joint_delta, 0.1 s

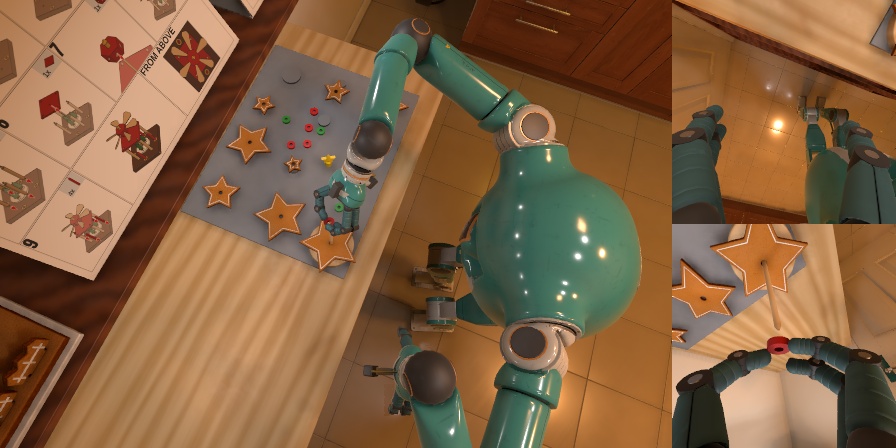R joints 116 61 -64 114 92 -66 -47, 499 7 215, 31 49 -81, -69 71 17, 15, tips 0 -21 130, 12 12 131, -12 9 131. L joints 79 93 -12 130 -58 114 -22, 325 296 229, 1 1 -100, 0 -100 -1, 126, tips 0 75 145, 12 -74 147, -12 -74 147. Torso joints 398. Base. Camera 468 273 1058, 1 -31 -95, -100 -10 2

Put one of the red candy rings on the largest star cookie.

R495502499507495503504497t500502499i500497499m500500499
